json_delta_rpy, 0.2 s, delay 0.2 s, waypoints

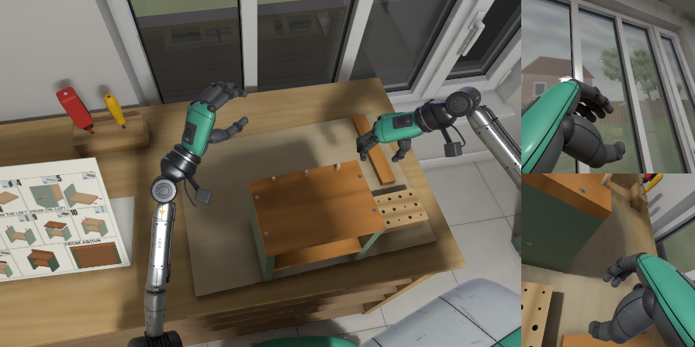R 550 -145 156, -1 0 -100, 20 98 0, 60, tips 15 9 125, 24 84 126, 6 84 125, -10 40 66, -22 39 59. L 576 184 322, 59 -77 -24, -42 -4 -91, 44, tips 15 -17 124, 21 -76 125, 4 -77 125, -13 -77 121, -27 -79 109. Base. Camera 98 175 880, 50 -3 -87, -6 -100 1

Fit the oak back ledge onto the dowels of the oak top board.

{"right": {"position": {"x": 26.6, "y": -53.9, "z": -76.4}, "rotation": {"roll": -0.2, "pitch": 0.0, "yaw": 19.1}, "grip": 0.63, "thumb": {"thumb_x": 0.0, "thumb_y": 0.8, "thumb_z": -0.3}, "index": {"index_x": 0.0, "index_y": -0.1, "index_z": -0.1}, "middle": {"middle_x": 0.0, "middle_y": 0.6, "middle_z": 0.0}, "ring": {"ring_x": -0.2, "ring_y": -0.3, "ring_z": -0.7}, "little": {"little_x": 0.2, "little_y": 0.0, "little_z": 0.1}}, "left": {"position": {"x": -15.6, "y": -76.7, "z": 22.1}, "rotation": {"roll": 15.0, "pitch": -0.9, "yaw": -18.8}, "thumb": {"thumb_x": -0.1, "thumb_y": -0.2, "thumb_z": 0.0}, "index": {"index_x": 0.0, "index_y": 0.1, "index_z": 0.0}, "middle": {"middle_x": 0.0, "middle_y": 0.1, "middle_z": 0.0}, "ring": {"ring_x": 0.0, "ring_y": 0.1, "ring_z": 0.0}, "little": {"little_x": 0.0, "little_y": 0.1, "little_z": 0.0}}, "base": {"forward": 0.4, "left": 0.0, "turn_left": 0.0}}
